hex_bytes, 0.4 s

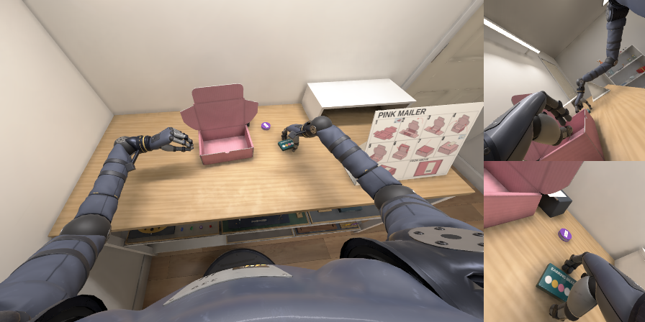R 233 597 533, 0 100 0, -36 0 93, 70, tips 15 4 124, 23 89 125, 6 90 126, -10 40 66, -21 39 60. L -211 492 418, 77 62 15, -61 79 -12, 5, tips 15 -36 125, 23 -57 125, 6 -57 126, -10 -40 66, -21 -39 60. Base. Head -10 55. Camera 1412, 0 81 58, 100 0 0

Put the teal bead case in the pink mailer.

7FB7FF80480080080061A7FF83F8008007B18008017BE800800800800800800800800800800800800800F17800800800800800800800800800800800800800800800800800800800800
